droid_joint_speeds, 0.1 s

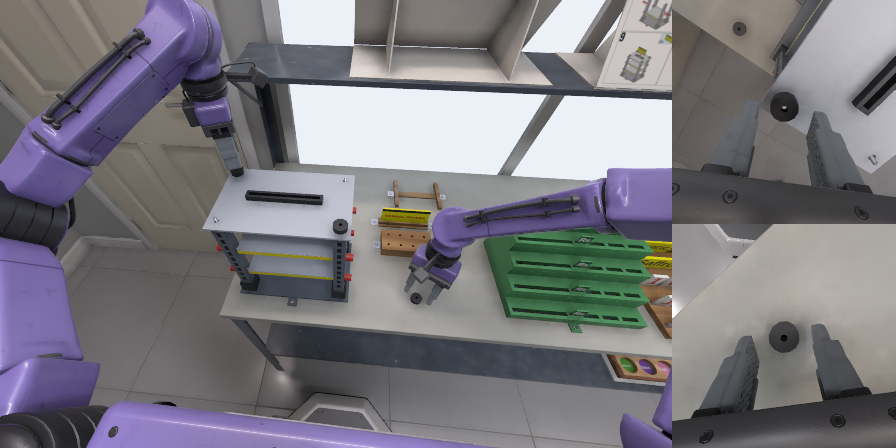R joints 125 24 25 108 -27 -51 77, 419 -170 39, -22 12 -97, 47 88 0, 47. L joints 98 46 107 84 -26 -149 -144, 543 261 322, 0 0 -100, -91 -42 0, 43. Torso joints 744. Base. Head 6 52. Camera 126 8 653, 62 6 -78, 10 -99 0

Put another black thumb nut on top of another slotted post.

[-0.13, -0.02, 0.00, -0.04, -0.10, 0.09, 0.01, 0.50, -0.03, 0.01, 0.02, 0.01, -0.03, 0.01, -0.01, 0.54, 0.008, 0.000, 0.000, 0.00, 0.00, 0.00]
